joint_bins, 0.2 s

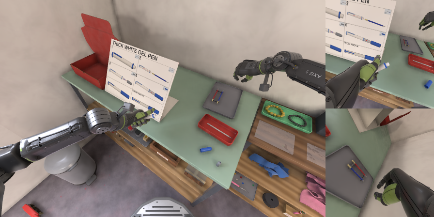R joints 94 54 -106 66 -71 34 119, 664 -396 145, 42 -31 -85, 58 82 -1, 3, tips 15 34 125, 16 59 125, 6 44 74, -10 40 66, -21 39 59. L joints 44 49 -62 122 48 -51 80, 418 48 79, -16 -64 -75, -99 8 15, 0, tips 54 -100 78, 23 -46 56, 6 -44 52, -12 -42 46, -29 -42 45. Torso joints 404. Base. Head 0 49. Camera 101 0 570, 66 0 -76, 0 -100 0

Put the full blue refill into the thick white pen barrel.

128 128 128 128 128 128 128 8 128 128 128 128 128 128 128 128 128 128 128 128 128 128 128 128 128 128 128 128 128 128 0 128 128 128 128 128 128 128 128 128 128 128 128 128 128 128 128 128 128 137 128 128
